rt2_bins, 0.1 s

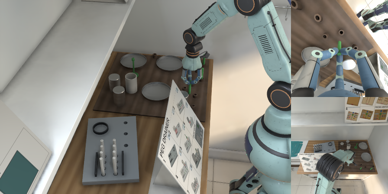R 362 -249 118, 1 -1 -100, -23 97 -1, 5, tips 0 -12 145, 9 5 145, -9 5 145. Base. Camera 328 1128 1148, 14 -76 -64, -99 -17 -2

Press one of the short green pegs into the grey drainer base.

0 143 139 130 128 128 128 231 128 128 128 128 128 128 128 128 128 128 128 128
